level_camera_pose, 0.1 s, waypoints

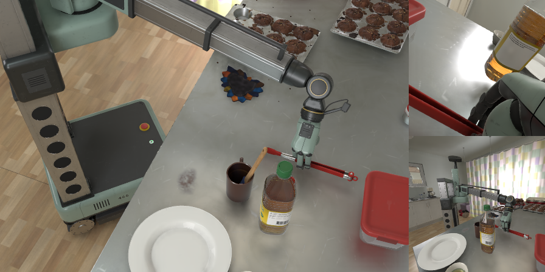R 293 1165 809, 9 100 -4, -45 1 -89, 7, tips 15 36 124, 23 58 125, 6 58 125, -10 43 55. Camera 2045, 0 79 61, 100 1 0
R573791452509600496455501411007t500500500i500500500m500500500r500500500

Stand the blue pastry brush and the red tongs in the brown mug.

R567770453532595506472515405000t503519493i499490497m500492496r500499501
